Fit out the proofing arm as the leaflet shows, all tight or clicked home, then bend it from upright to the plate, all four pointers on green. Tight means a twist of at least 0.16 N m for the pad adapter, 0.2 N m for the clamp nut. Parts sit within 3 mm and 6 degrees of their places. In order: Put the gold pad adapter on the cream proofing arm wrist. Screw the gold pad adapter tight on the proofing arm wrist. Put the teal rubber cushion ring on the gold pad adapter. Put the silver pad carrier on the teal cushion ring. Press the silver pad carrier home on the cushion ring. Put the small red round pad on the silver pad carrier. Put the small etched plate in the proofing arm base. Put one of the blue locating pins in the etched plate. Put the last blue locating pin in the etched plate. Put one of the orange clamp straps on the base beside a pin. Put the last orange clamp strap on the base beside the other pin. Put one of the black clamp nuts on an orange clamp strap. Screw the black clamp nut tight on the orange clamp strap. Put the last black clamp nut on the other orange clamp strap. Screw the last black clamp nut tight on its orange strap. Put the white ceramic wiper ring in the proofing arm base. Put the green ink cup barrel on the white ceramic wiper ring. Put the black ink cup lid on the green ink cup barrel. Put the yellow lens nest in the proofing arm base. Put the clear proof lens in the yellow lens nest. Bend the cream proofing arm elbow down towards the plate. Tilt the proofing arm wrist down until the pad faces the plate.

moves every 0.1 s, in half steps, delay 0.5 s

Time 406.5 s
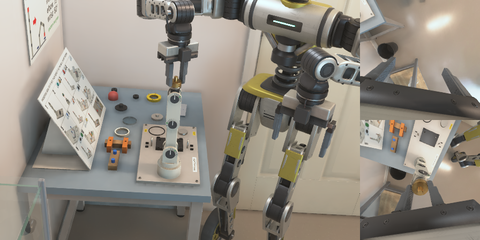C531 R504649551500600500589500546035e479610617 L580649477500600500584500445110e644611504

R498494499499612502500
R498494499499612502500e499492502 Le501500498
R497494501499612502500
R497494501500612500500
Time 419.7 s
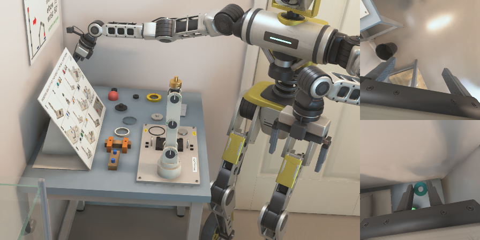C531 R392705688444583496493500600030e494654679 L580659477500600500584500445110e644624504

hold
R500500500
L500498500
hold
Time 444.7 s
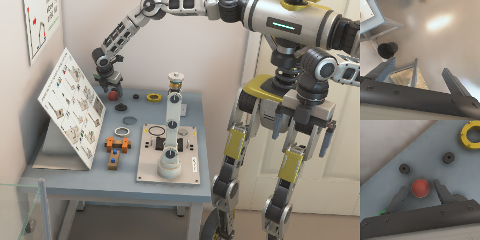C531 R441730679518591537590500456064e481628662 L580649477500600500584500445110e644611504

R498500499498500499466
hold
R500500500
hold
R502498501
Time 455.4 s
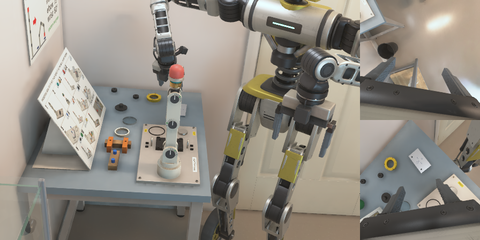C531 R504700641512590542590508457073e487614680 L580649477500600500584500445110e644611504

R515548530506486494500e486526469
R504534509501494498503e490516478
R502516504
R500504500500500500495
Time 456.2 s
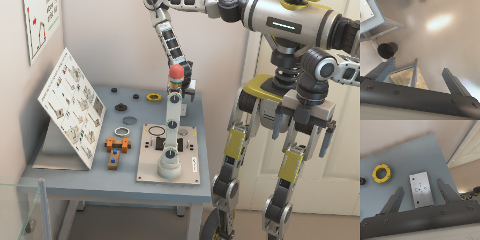C531 R514721662505583556600500491081e483623671 L580649477500600500584500445110e644611504

R497510501
R496522500
R495536501500498500500
R496544500
R497538501
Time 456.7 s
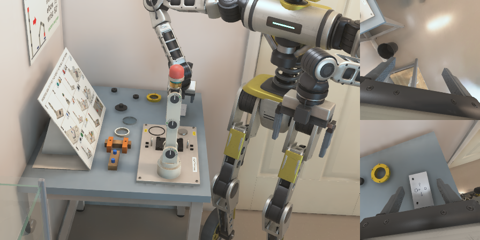C531 R514722662505583556600500491076e483623671 L580649477500600500584500445110e644611504

R500526500
R501514498
hold
R500500500
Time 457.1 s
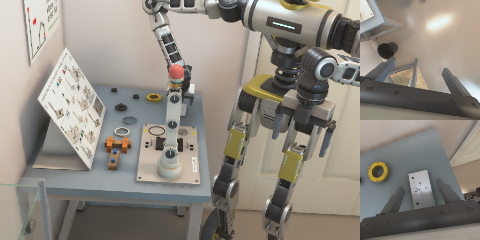C531 R513727662505583556600500491076e482627667 L580649477500600500584500445110e644611504

R500500500500500500466
hold
hold
hold
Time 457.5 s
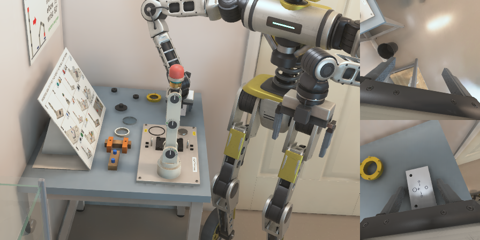C531 R513732662505583556600500491076e482629664 L580649477500600500584500445110e644611504

R500498500
R500488500
R500470500
R500444500
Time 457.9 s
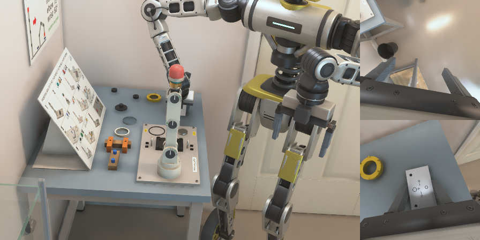C531 R513732662505583556600500491055e482629664 L580649477500600500584500445110e644611504

R503424495500504500500
R512432475496514502500
R522452450493524505500
R529476438490532506500
R531494435491534504500
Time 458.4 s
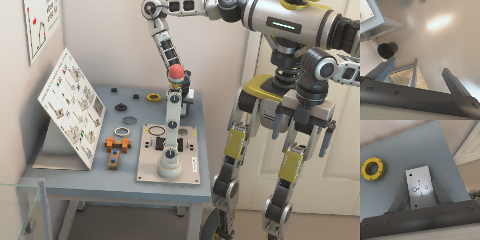C531 R513730662505583556600500492056e482628666 L580649477500600500584500445110e644611504

R532500433491534504500
R530500432491536504500
R532500433492536502500
R529500434495536501500
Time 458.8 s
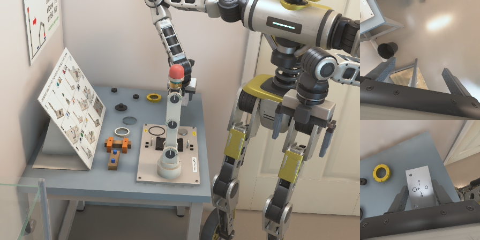C531 R516715655510586551598502479056e484621673 L580649477500600500584500445110e644611504

R522498434495536501500
R515498435496536500500
R505498436497536498500
R497498438497536498500
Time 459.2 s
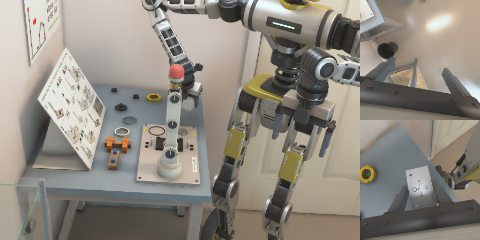C531 R523716640519589541588502453056e481624666 L580649477500600500584500445110e644611504

R486498441498536496500
R477498443498536496500
R469498443499536495500
R461498443501536494500
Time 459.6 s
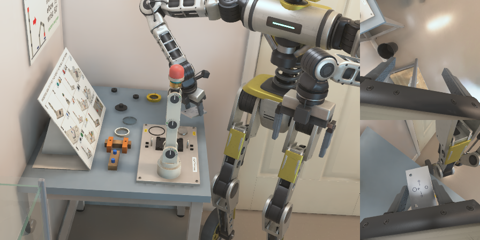C531 R527716628528590533574501433056e480627661 L580649477500600500584500445110e644611504

R456498444501536494500
R456498444501536494500
R456498444502536492500
R457498447503534490500e497506477
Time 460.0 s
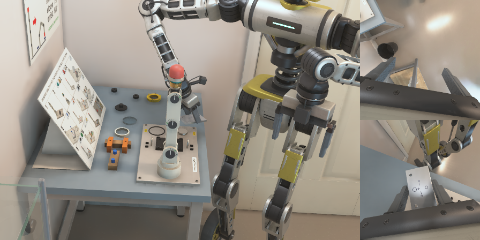C531 R524716615538590522553498415056e479628659 L580649477500600500584500445110e644611504

R459498451503532490500e496504475
R465498457505528491500
R477508473503518495500
R489518487502508497500
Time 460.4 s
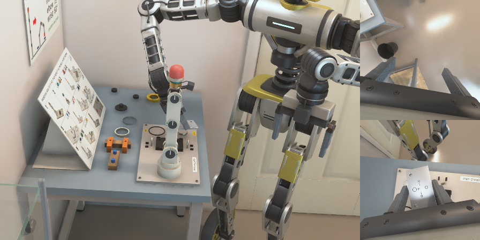C531 R514715601548587510525497403056e479629655 L580649477500600500584500445110e644611504

R496514495
hold
hold
hold
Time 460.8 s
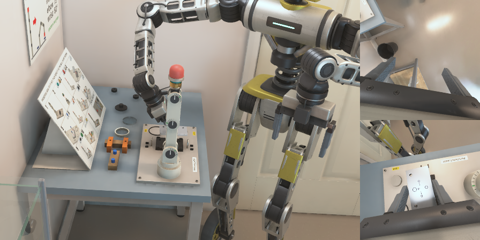C531 R506715591555583501502500400056e478630650 L580649477500600500584500445110e644611504

R499506502
R498518503501500498500
R499530502
R498534499501500498500
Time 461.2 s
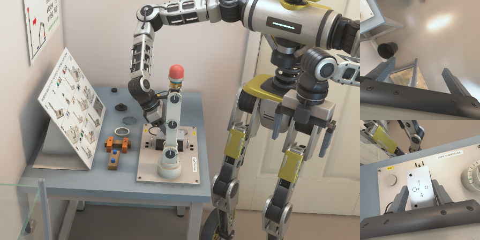C531 R505718589556583500500500400056e478632649 L580649477500600500584500445110e644611504

R500528500
R498516499
R500506500
hold
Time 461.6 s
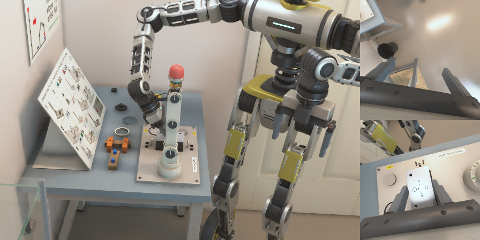C531 R505722590557582501500501400056e479634647 L580649477500600500584500445110e644611504

hold
R500502500500500500514
hold
hold
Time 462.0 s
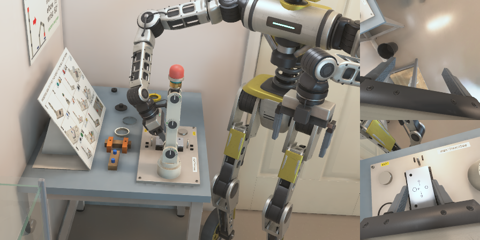C531 R505726590557582501500501400056e480636645 L580649477500600500584500445110e644611504

hold
R500494500
R500482500
R490466497501502503496
R474450489501504505500
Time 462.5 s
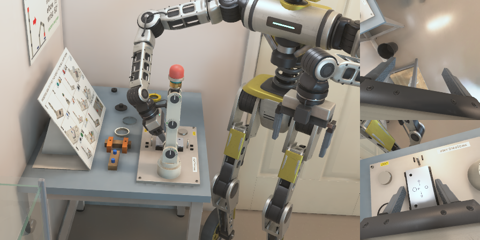C531 R505727590557582500500500400070e480636645 L580649477500600500584500445110e644611504

R449452477502504513490
R421474466502508520500
R404492458501510522490e495492465
R400496456503510523500e496492459
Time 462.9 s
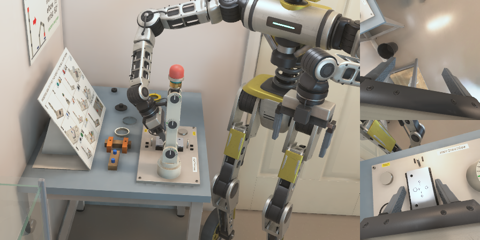C531 R504724590557582501500501400067e479635646 L580649477500600500584500445110e644611504

R399496455502512524490e498496455
R399498455501512526500e501500454
R402498457499512525492e502500453
R412500461500510521500
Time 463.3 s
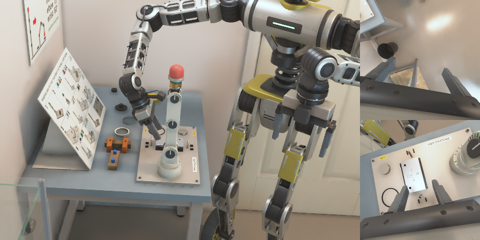C531 R488716583546589499494502400046e478631644 L580649477500600500584500445110e644611504

R432504470500508516500
R462514482500504512500
R485516494
R496510500
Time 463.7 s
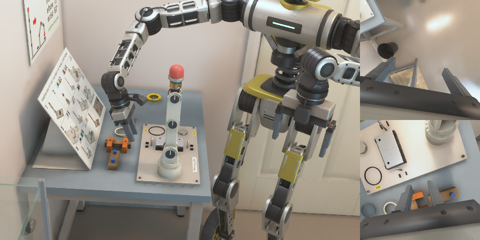C531 R469715575531595497486501401028e478630636 L580649477500600500584500445110e644611504

R500502500499500502503
R500500500
R499500502500500500495
hold
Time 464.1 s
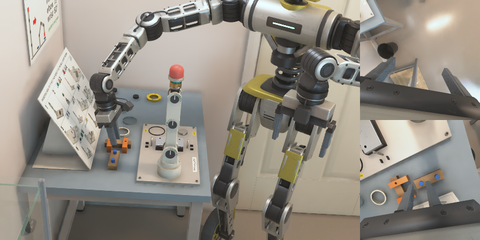C531 R457717569521598496481500402028e479632627 L580649477500600500584500445110e644611504

hold
hold
R501510498
R501520498
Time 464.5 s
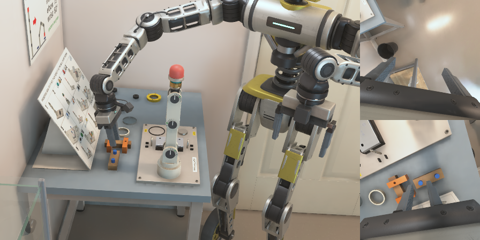C531 R456718569520598496481499402029e479632627 L580649477500600500584500445110e644611504

R502536501
R502544501
R502540501
R500526500
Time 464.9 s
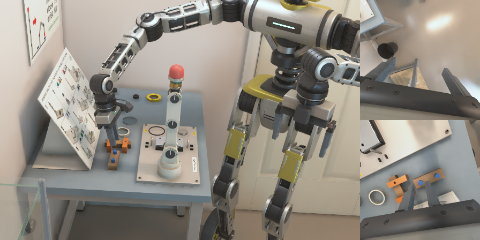C531 R456718569520598496481500402026e479633627 L580649477500600500584500445110e644611504

R498512499
hold
hold
R500500500500500500474
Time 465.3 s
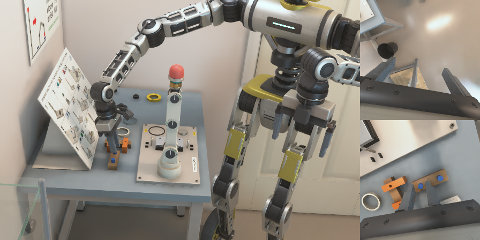C531 R457727569521598496481500402026e482638623 L580649477500600500584500445110e644611504

R500500500
hold
hold
R500498500
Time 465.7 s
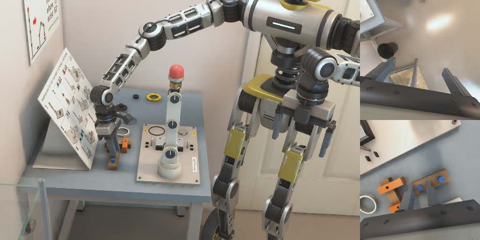C531 R457728569520598496481500402026e482639622 L580649477500600500584500445110e644611504

R500488500
R500472500
R503448502
R509430508500498500500e476452537
R538438526500490500500
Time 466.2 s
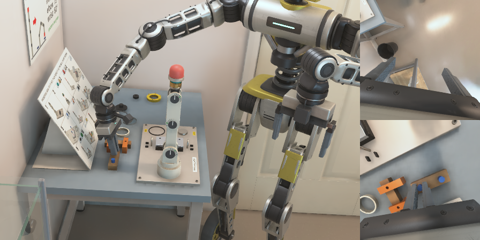C531 R457728569520598496481500402012e482639622 L580649477500600500584500445110e644611504

R569460544501482498500
R584482555501478498500
R589496558501476498500
R591502559501476498500
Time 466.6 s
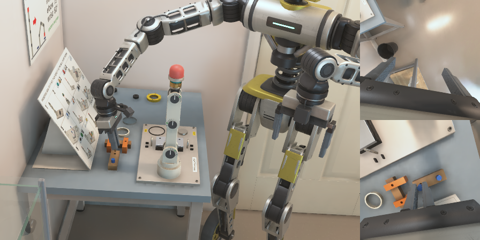C531 R457720570520598496481499402012e480635626 L580649477500600500584500445110e644611504

R589502558501476498500
R584502555501478498500
R572504546500482500500
R546512529500488500500
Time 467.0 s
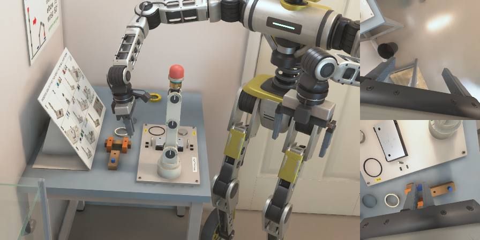C531 R472712579520598498494499400012e477626641 L580649477500600500584500445110e644611504

R523520513501494498500e499500497
R507514504
hold
R500500500
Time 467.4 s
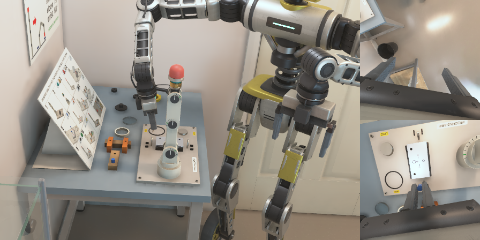C531 R492713592520598502513500401012e478624654 L580649477500600500584500445110e644611504

hold
R500502500
R499508502
R499514502
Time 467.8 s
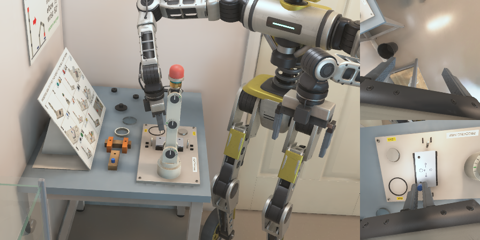C531 R495715594521598503516500401012e478624654 L580649477500600500584500445110e644611504

R500522500
R498526499
R498522499
R500514500
R500508500
hold
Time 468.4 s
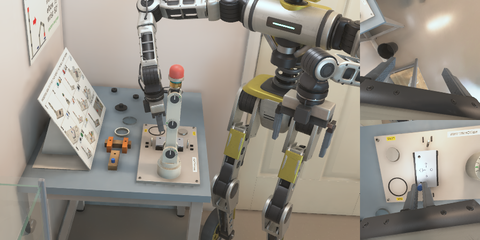C531 R495717594521598503516500401012e478625653 L580649477500600500584500445110e644611504

hold
hold
R500506500
R500512500
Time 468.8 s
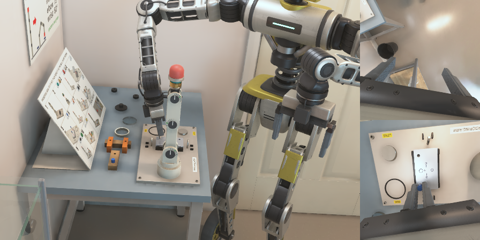C531 R495722594521598503516500401012e478627651 L580649477500600500584500445110e644611504

R500516500
R500516500
R500510500
hold
hold
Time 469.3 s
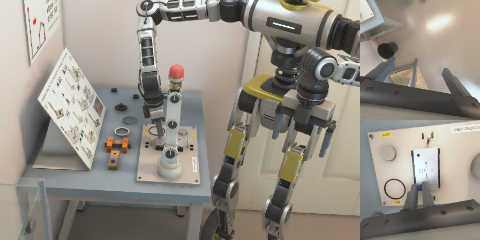C531 R495723594521598503515500401012e478627651 L580649477500600500584500445110e644611504

R500504500500500500515
R500504500500500500511
hold
hold
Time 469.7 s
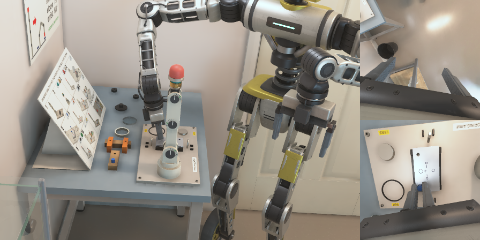C531 R495725594521598503516500401012e478629650 L580649477500600500584500445110e644611504

R500492500
R500480500
R490468490499496502500
R471460474498492503500
R453466454496486507504
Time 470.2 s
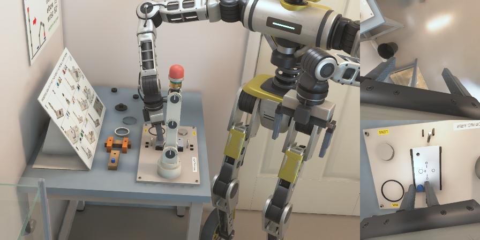C531 R495726594521598503516500401023e478629650 L580649477500600500584500445110e644611504

R436482435494478510500
R425494426494476510500e497504438
R421496424496476511500e500504433
R421496424496474511500e504508429
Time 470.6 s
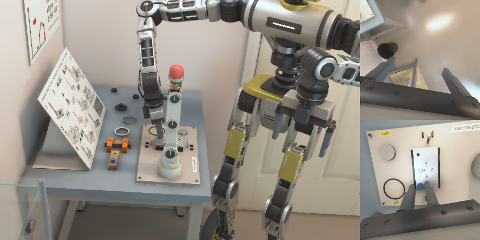C531 R494722593520598503517500401023e478627651 L580649477500600500584500445110e644611504

R422496423495474513500e508510426
R425496426495476513503e512508428
R430498434497478512500
R447504451499482509495
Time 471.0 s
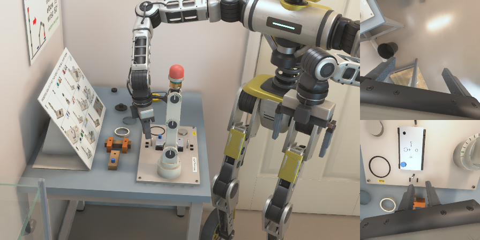C531 R481717581514599502531498405027e477627642 L580649477500600500584500445110e644611504

R470514471499490506500
R486516488498496503500 L500500500
hold
hold
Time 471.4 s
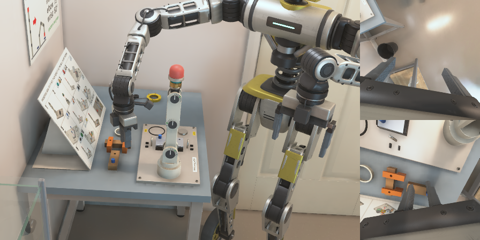C531 R464716564505600500548498412030e478629626 L580649477500600500584500445110e644611504

hold
hold
hold
R500510500
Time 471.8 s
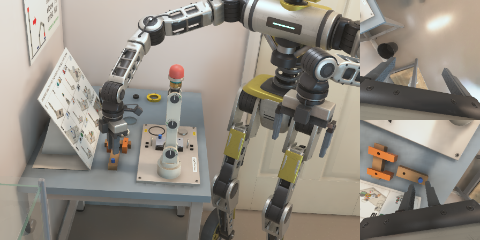C531 R456718557501600500556500417025e482632617 L580649477500600500584500445110e644611504

R500522500
R500536500
R501544498
R501538498
R502526501
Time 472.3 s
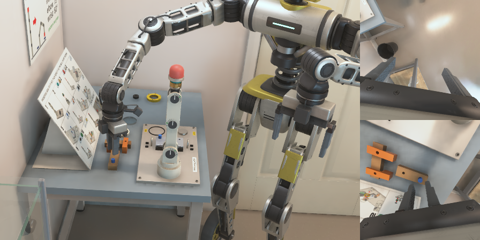C531 R456719557500600500556500417025e482633617 L580649477500600500584500445110e644611504

R500512500
hold
R500500500
R499500502500500500475
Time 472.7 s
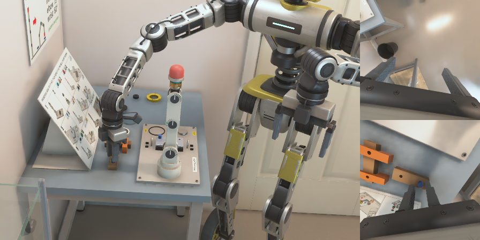C531 R456726557500600500556500417025e484637614 L580649477500600500584500445110e644611504

hold
R500500500
hold
R500498500
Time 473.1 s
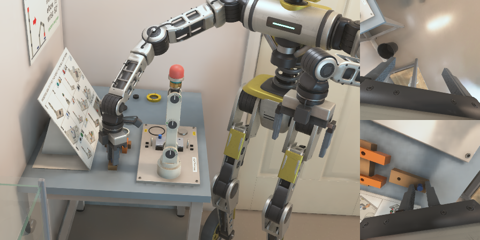C531 R456729557500600500556500417025e485639613 L580649477500600500584500445110e644611504

R500488500
R500472500
R502448501
R509432505
R535438523e471452555
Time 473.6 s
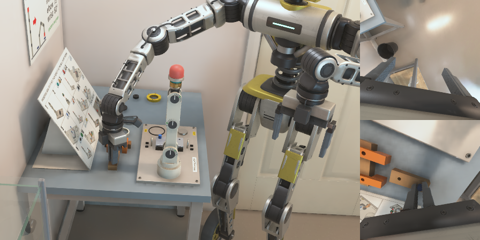C531 R456729557500600500556500417012e485639613 L580649477500600500584500445110e644611504

R565458544e472456565
R581480556
R586496559
R589502558
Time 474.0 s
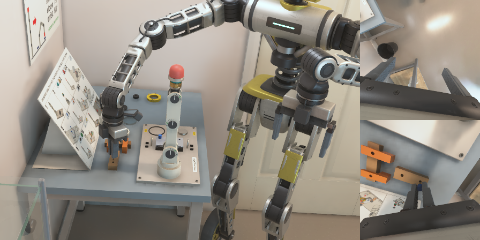C531 R456720557500600500556500417012e483635616 L580649477500600500584500445110e644611504

R589502558
R588502560
R590500561
R589500558e501496531
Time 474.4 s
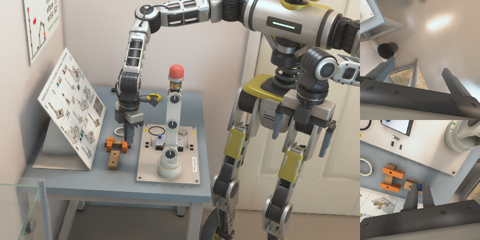C531 R470713567500600499556500417012e477626630 L580649477500600500584500445110e644611504

R587502557
R580502553
R568506546
R543516529
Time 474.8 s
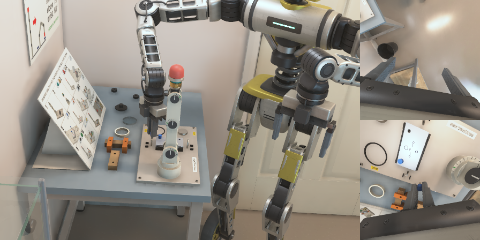C531 R492713581500600499556500417012e477625644 L580649477500600500584500445110e644611504

R520522514
R507514504
hold
hold
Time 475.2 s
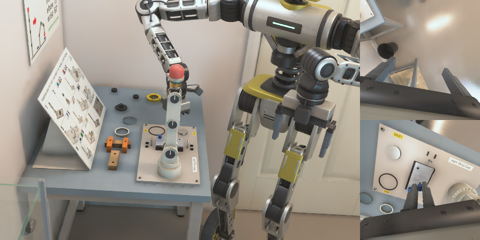C531 R510713592500600500556500417012e477626648 L580649477500600500584500445110e644611504

R501514498
R501528498
R502530501
R500524500
